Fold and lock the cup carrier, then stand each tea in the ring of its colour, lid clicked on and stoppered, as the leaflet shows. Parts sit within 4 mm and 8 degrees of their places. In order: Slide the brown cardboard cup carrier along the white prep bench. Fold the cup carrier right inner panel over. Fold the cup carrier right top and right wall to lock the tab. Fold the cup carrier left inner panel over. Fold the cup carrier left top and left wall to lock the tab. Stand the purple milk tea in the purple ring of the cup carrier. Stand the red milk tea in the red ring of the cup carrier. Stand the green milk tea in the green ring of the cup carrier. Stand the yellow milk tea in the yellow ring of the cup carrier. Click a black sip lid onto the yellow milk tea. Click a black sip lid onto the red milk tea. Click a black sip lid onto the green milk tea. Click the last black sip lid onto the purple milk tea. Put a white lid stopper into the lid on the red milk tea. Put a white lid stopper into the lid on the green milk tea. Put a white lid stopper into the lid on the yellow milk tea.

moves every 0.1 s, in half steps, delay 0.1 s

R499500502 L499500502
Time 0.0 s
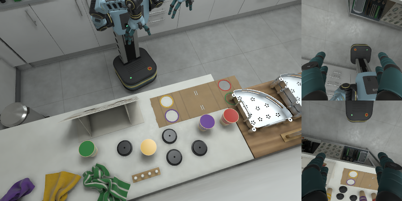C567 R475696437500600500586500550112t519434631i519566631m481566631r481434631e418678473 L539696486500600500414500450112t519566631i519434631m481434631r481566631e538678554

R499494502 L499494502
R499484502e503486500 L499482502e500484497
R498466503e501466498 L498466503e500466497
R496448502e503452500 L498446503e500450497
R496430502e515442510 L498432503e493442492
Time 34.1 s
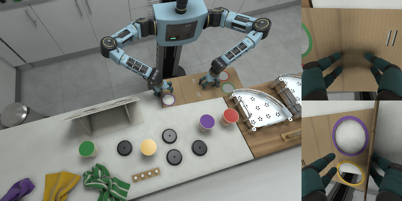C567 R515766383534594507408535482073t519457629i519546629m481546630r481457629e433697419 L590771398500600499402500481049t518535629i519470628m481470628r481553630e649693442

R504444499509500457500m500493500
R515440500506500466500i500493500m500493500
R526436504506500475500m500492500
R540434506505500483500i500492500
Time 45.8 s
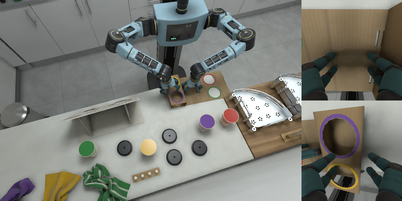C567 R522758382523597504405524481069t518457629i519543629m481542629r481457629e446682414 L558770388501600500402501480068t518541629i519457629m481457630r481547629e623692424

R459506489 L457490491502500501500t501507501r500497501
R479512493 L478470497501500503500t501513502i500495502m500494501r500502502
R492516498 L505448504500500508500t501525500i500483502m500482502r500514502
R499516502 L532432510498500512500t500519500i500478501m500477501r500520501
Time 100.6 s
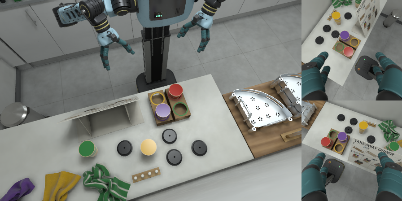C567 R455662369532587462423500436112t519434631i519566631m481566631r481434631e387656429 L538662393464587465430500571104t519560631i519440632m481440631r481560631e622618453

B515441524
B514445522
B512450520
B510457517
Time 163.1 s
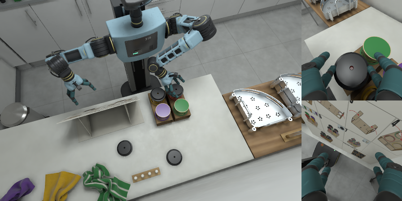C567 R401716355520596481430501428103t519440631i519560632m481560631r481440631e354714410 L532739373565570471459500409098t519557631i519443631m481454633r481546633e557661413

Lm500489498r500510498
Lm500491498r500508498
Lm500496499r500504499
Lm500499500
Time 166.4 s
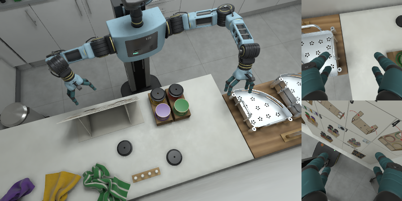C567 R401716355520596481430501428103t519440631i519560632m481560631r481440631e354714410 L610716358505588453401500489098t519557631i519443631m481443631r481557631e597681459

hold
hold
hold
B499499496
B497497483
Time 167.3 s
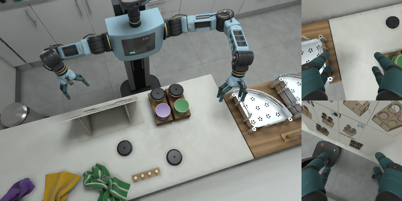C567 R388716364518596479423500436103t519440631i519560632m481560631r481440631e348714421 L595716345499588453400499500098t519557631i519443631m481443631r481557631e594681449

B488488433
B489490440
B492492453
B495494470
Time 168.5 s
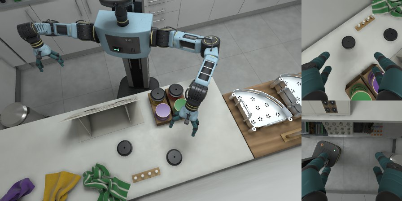C567 R345716405508596474404501472103t519440631i519560632m481560631r481440631e331714473 L527716305481588457408500540098t519557631i519443631m481443631r481557631e568681402

L502498504500500500500 B505492445
B503494460
L504500502 B502497478
hold
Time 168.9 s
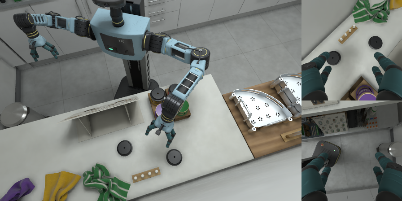C567 R334716420505596473401501486103t519440631i519560632m481560631r481440631e331714492 L500716295475588460415500552098t519557631i519443631m481443631r481557631e554681383

hold
hold
hold
hold
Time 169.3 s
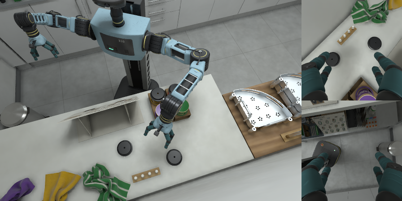C567 R335716421504596473401500487103t519440631i519560632m481560631r481440631e331714493 L500716295475588460415500553098t519557631i519443631m481443631r481557631e552681382

hold
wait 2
R502504502 L502504502
R500520502e500518500 L500518502e500518500
R500538502e500536500 L500538502e500536500
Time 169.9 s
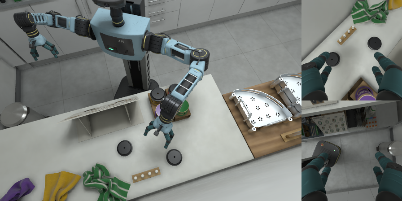C567 R335716421504596473401501487103t519440631i519560632m481560631r481440631e331714493 L500716295475588460415500553098t519557631i519443631m481443631r481557631e552681382

R500554502e500552502 L500554502e500554500
R500558502e500558500 L500560502e500560500
R500554502e497556496 L500554502e498558498
R500536502e497542496 L500536502e498542498
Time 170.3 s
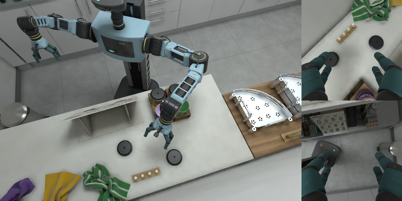C567 R334723421504596473401501487103t519440631i519560632m481560631r481440631e332721493 L500723295475588460415500553098t519557631i519443631m481443631r481557631e552688382

hold
hold
hold
hold
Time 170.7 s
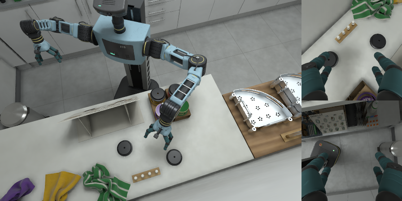C567 R334728421504596473401501486103t519440631i519560632m481560631r481440631e331726493 L500728295475588460415500553098t519557631i519443631m481443631r481557631e552693382

L513504494
L526510484
R502500502 L545534467500502500500
R502500502 L561560452
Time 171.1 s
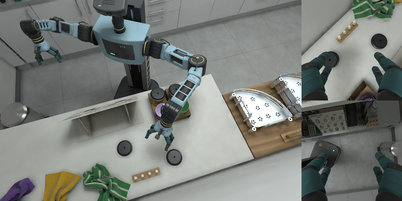C567 R334728421504596473401501487103t519440631i519560632m481560631r481440631e331726493 L502729294475588460415499553098t519557631i519443631m481443631r481557631e552693382

L576588440500504500500
L583602434
L585608434498504498500
L579604439
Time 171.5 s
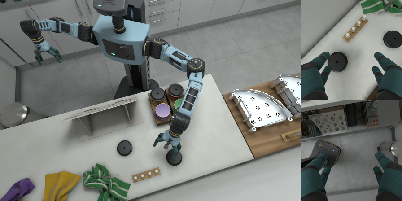C567 R335728421504596473401501487103t519440631i519560632m481560631r481440631e331726493 L513741284474589462416499555098t519557631i519443631m481443631r481557631e551697379

L563590452498502498500
L547570466
L527544482
hold
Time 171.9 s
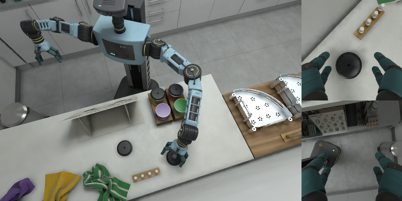C567 R335728421504596473401501487103t519440631i519560632m481560631r481440631e331726493 L522755277474589462417499556098t519557631i519443631m481443631r481557631e547702374

hold
L502502500
hold
hold
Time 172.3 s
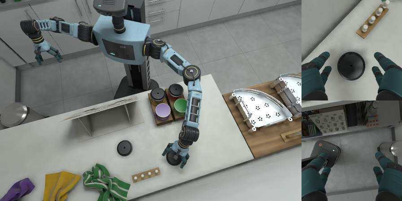C567 R335728421504596473401501487103t519440631i519560632m481560631r481440631e331726493 L523757276474588461417500556098t519557631i519443631m481443631r481557631e547703373

L500510502
L500522502
L500536502
L500542502
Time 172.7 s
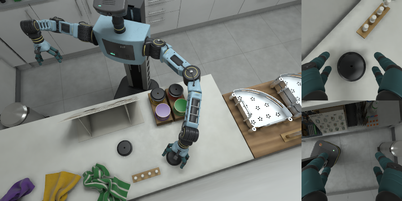C567 R335728421504596473401501487103t519440631i519560632m481560631r481440631e331726493 L523759276474588461417500556098t519557631i519443631m481443631r481557631e546704373

L498542502
L498538502t500494500i500505500m500507500r500493500
L500526502t500488500i500511500m500513500r500487500
L500516502t500488500i500511500r500487500
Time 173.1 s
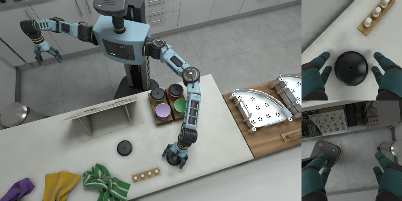C567 R335728421504596473401501486103t519440631i519560632m481560631r481440631e331726493 L523765276474588461417500556093t519554631i519445631m481446631r481554631e546706373

Lt500488500i500511500m500512500r500488500
Lt500495500i500511500m500505500r500495500
Lt500495500i500504500m500500501r500499500
Lt500496500i500504500m500500501
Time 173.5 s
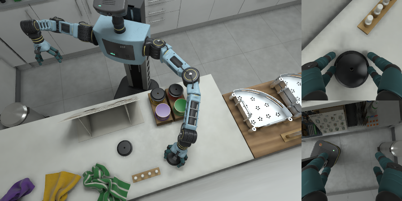C567 R335728421504596473401501487103t519440631i519560632m481560631r481440631e331726493 L523767276474588461417500556067t519542631i519458631m481455631r481545631e546707373

Lt500498500i500502500m500505500r500495500
Lt500495499i500509499m500513499r500488500
Lt500491499i500516498m500520498r500480499
Lt500488498i500519497m500523497r500477498
Lt500503500i500496500m500506500r500494500
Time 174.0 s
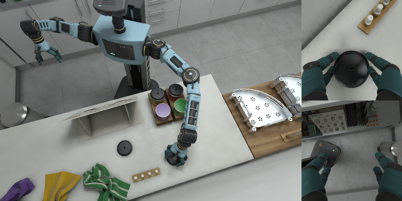C567 R335728421504596473401501487103t519440631i519560632m481560631r481440631e331726493 L523767276474588461417500556053t519535631i519466631m481456631r481544631e546707372

Lt500507501m500507500r500493500
Lm500508500r500491500
Lm500510500r500490500
Lm500511500r500489500
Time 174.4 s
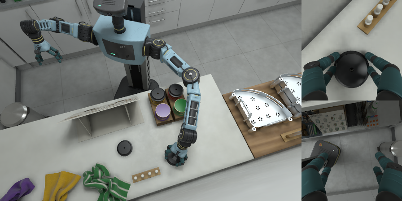C567 R335728421504596473401501487103t519440631i519560632m481560631r481440631e331726493 L523767276474588461417500556056t519537631i519465631m481456631r481544631e546707372

Lm500512500r500488500
L501496504m500514500r500486500
L501478506m500515500r500485500e503488504
L502456516m500516500r500484500e512476514
L509426545m500517499r500483499
L518408578m500518499r500482499
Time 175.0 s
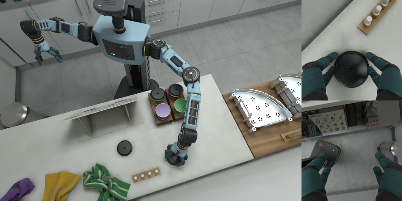C567 R335728421504596473401501487103t519440631i519560632m481560631r481440631e331726493 L523765276474588461417500556059t519538631i519463631m481456631r481544631e547705373

L526402613m500519499
L530406637m500520498r500481498
L532416653m500521498r500480498
L533424659m500522497r500479498
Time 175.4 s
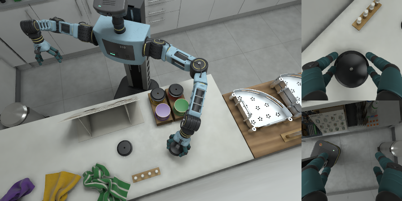C567 R335728421504596473401501486103t519440631i519560632m481560631r481440631e331726493 L526751290474588460417500555059t519538631i519462631m481456631r481543631e559703386

L536432662502502500500m500523497r500478498
L536438666m500524497r500477497
L539444668m500525497r500476497
L539450670m500526496r500475497e510592600
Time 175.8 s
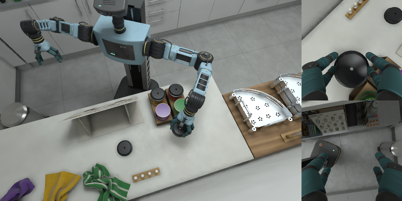C567 R335728421504596473401501486103t519440631i519560632m481560631r481440631e331726493 L531739314474588460417501556059t519538631i519462631m481457631r481543631e569715405

L539458670m500527496r500474496e499586595
L536470662m500528496r500473496e493574596
L529488635m500529495r500472496e492546592
L522504604m500530495r500471496e493524584
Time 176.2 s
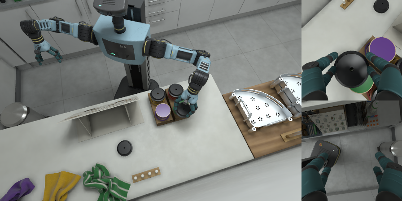C567 R335728421504596473401501487103t519440631i519560632m481560631r481440631e331726493 L537732339473587459417501556059t519538631i519462631m481457631r481543631e570729421

L514510563r500470495
L509508533m500531494
Lm500532494r500469494
Lm500533493r500468494
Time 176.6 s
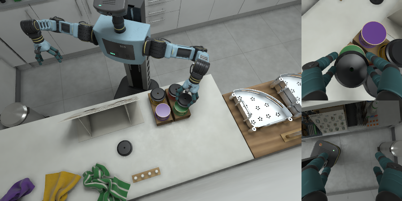C567 R335728421504596473401501487103t519440631i519560632m481560631r481440631e331726493 L540733352474588460417500556059t519538631i519462631m481457631r481543631e569732432

Lm500534493r500467494
Lm500535493r500466493
L498500500r500465493
L490504487m500536492
L482508475m500537492r500464492
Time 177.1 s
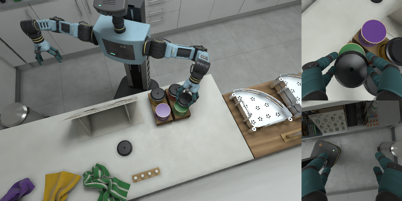C567 R335728421504596473401501486103t519440631i519560632m481560631r481440631e331726493 L540733353474588461417500556059t519538631i519462631m481457631r481543631e569732432

L476512465m500538491r500463492
L476514465m500539491r500462491
L482518475r500461491
L490518485m500540490
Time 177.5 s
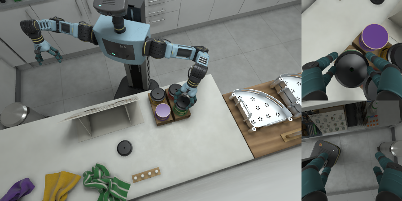C567 R335728421504596473401501487103t519440631i519560632m481560631r481440631e331726493 L537735348474589462417500556059t519538631i519462631m481457631r481543631e570730429

L495520495m500541490r500460490
L500522500r500459489
L500522502m500542489
L500522500r500458489
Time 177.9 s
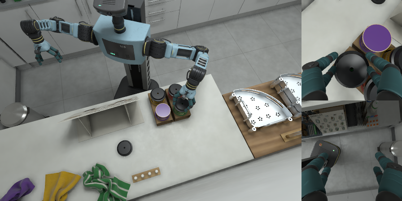C567 R335728421504596473401501487103t519440631i519560632m481560631r481440631e331726493 L536738346474588461417500556059t519538631i519462631m481457631r481543631e570729430

Lm500543489
Lm500544489r500457489
L500510500
Lm500545488r500456488
hold
Lr500455488
hold
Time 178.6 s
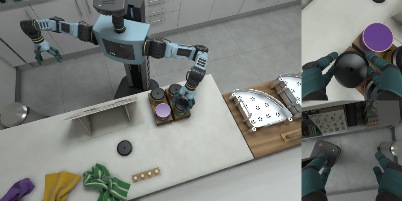C567 R334728421504596473401501487103t519440631i519560632m481560631r481440631e331726493 L536739346474588461417500556059t519538631i519462631m481457631r481543631e569729431

L500514500
L500520498
L500524498e497512507
L500528498
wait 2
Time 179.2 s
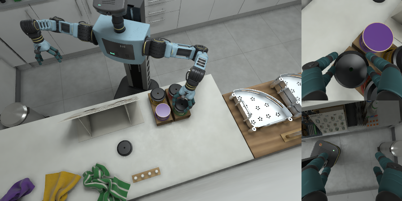C567 R334728421504596472401501486103t519440631i519560632m481560631r481440631e331726493 L535740347474588461417501556059t519538631i519462631m481456631r481542631e569730431

L501526496
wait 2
L502518498
L504512497
L504504499
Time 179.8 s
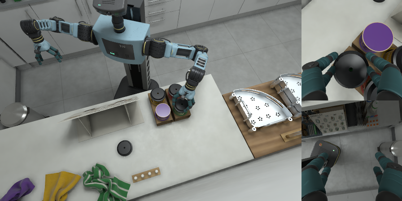C567 R334728421504596472401501486103t519440631i519560632m481560631r481440631e331726493 L535740347474588461417500556059t519538631i519462631m481456631r481542631e569730430

L504500499t500507500i500492500m500541492r500462492
L502498502t500519500i500481501m500530500r500473500
Li500482500m500527501r500476501
Li500487500m500524502r500478502
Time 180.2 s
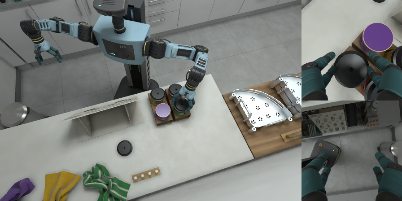C567 R334728421504596473401501486103t519440631i519560632m481560631r481440631e331726493 L536739346474589461417500556081t519550632i519452632m481457632r481543632e569730430

Lm500522500r500480501
Lm500520501r500483501
Lm500517500r500486501
Lm500515501r500489501
Lm500512500r500492500
Lm500510500r500495500
Lm500507500r500497500
Lm500505499r500500499
Lm500502499r500502499
Lm500499499r500504499
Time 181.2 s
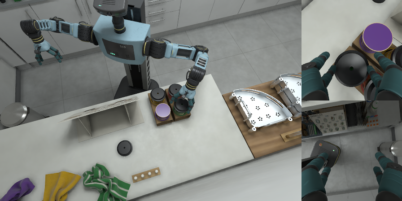C567 R334728421504596473401501487103t519440631i519560632m481560631r481440631e331726493 L536739347474588461417500556097t519557631i519443631m481456634r481544634e569730430

L500504500m500497499r500506499
Lm500495499r500508498
Lm500493499r500510498
Lm500491499r500510498
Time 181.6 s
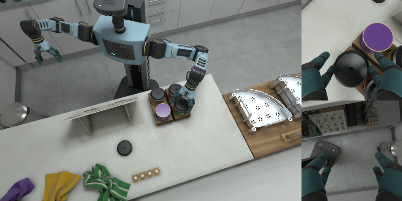C567 R335728421504596473401501487103t519440631i519560632m481560631r481440631e331726493 L536739347474588461417500556097t519557631i519443631m481453633r481549632e569730430

Lm500491499
Lm500491499
Lm500494499
Lm500498499
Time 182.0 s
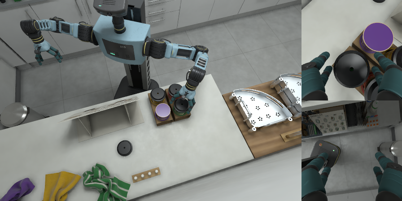C567 R335728421504596473401501487103t519440631i519560632m481560631r481440631e331726493 L536740346474588461417500556097t519557631i519443631m481444632r481557631e569730430

hold
L500492500
L498478500500502500500
L484468488500508500500
L452468467500522500500
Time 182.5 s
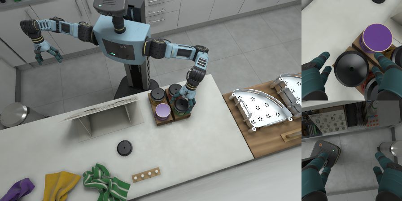C567 R335728421504596473401501487103t519440631i519560632m481560631r481440631e331726493 L536738346473588462418500557097t519557631i519443631m481443631r481557631e570730430

L420476442498534500500
L391490422498542500500
L373500411498542500500
L364508406498542502500
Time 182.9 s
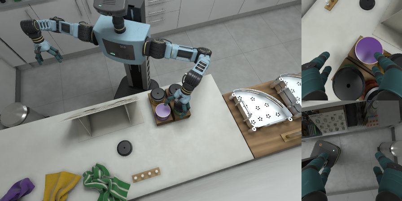C567 R335728421504596473401500487103t519440631i519560632m481560631r481440631e331726493 L524735338468588466428500570097t519557631i519443631m481443631r481557631e571723420

L360514405497538505500
L358518407497536505500
L356522409495534507500e443430383
L356524409493530507500
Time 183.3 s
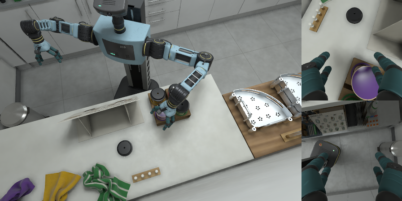C567 R335728421504596473401500487103t519440631i519560632m481560631r481440631e331726493 L502737323460588474444499583097t519557631i519443631m481443631r481557631e567710401

L358528411491528509500
L359530413492526511500
L359534413490524514500
L359540415490522516500
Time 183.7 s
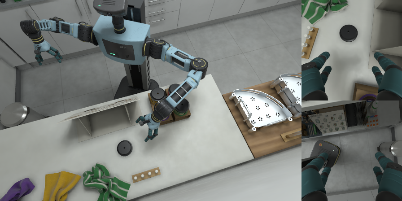C567 R334728421504596473401500487103t519440631i519560632m481560631r481440631e331726493 L480741309453586479457499590097t519557631i519443631m481443631r481557631e556701383

L362546418491518518500
L367556424491516518500
L385562435491514518500
L414562453490512516500
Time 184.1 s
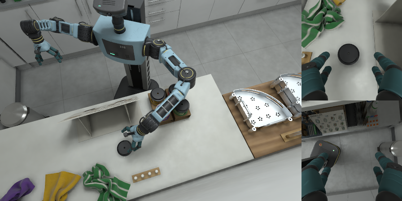C567 R334728421504596473401500487103t519440631i519560632m481560631r481440631e331726493 L459748297444581482467499595097t519557631i519443631m481443631r481557631e539701369

L445552470492510513500
L474534486
L491518495497502505500
hold
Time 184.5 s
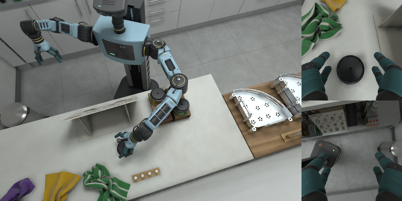C567 R334728421504596473401501487103t519440631i519560632m481560631r481440631e331726493 L450756292438577483473500596097t519557631i519443631m481443631r481557631e530706363

hold
hold
hold
L502510500
L502522500e496504499
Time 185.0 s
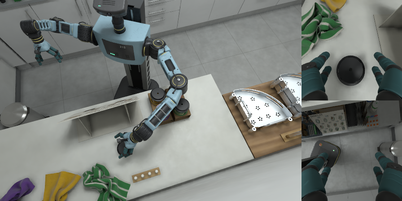C567 R334728421504596473401501487103t519440631i519560632m481560631r481440631e331726493 L450756292438577482473500596097t519557631i519443631m481443631r481557631e530707363

L502534500e493508497
L502540500
L502542502
L502538502t500494500i500505500m500507500r500494500
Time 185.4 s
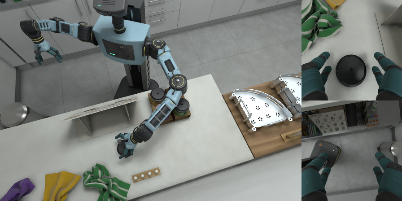C567 R334728421504596473401501487103t519440631i519560632m481560631r481440631e331726493 L450760292438577482473500596097t519557631i519443631m481443631r481557631e529708362

L502528502t500488500i500511500m500513500r500488500
L502516502t500488500i500511500m500513500r500488500
L502508502t500488500i500511500m500513500r500488500
Lt500495500i500511500m500506500r500490500
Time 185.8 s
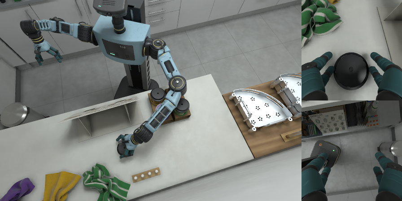C567 R334728421504596473401501487103t519440631i519560632m481560631r481440631e331726493 L450765291438577482473500596079t519547631i519451631m481453631r481548631e529710362

Lt500495500i500504500m500501500r500500501
Lt500496500i500504500r500501500
Lt500498500m500504501r500496501
Lt500495499i500509499m500512500r500488499
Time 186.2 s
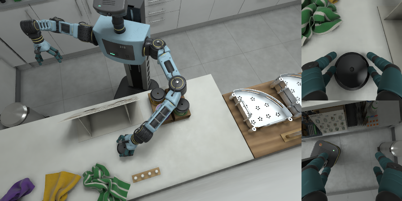C567 R334728421504596473401501487103t519440631i519560632m481560631r481440631e331726493 L450766292438577482472500596064t519540631i519459631m481455631r481546631e529710362

Lt500491499i500516498m500519499r500480499
Lt500488498i500519497m500523497r500476497
Lt500503500i500496500m500506500r500493500
Lt500507501m500506500r500492500
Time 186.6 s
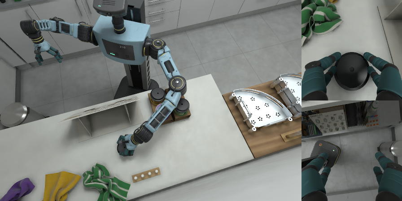C567 R334728421504596473401501487103t519440631i519560632m481560631r481440631e331726493 L450766291438577482472500596043t519531630i519472630m481457631r481544631e529710362

Lm500507500r500491500
Lm500509500r500489500
Lm500510500r500488500
Lm500511500r500487499
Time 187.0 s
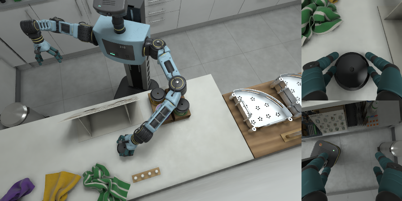C567 R334728421504596473401501487103t519440631i519560632m481560631r481440631e331726493 L450766291438577482472500596059t519538631i519463631m481456631r481544631e529710362

L502496502m500512500r500486499
L511480504500498500500m500513500r500484499
L526460510500496498500m500515499r500484499
L559434525502490498500m500516499r500483499
L589416541501488496500m500517499r500482499
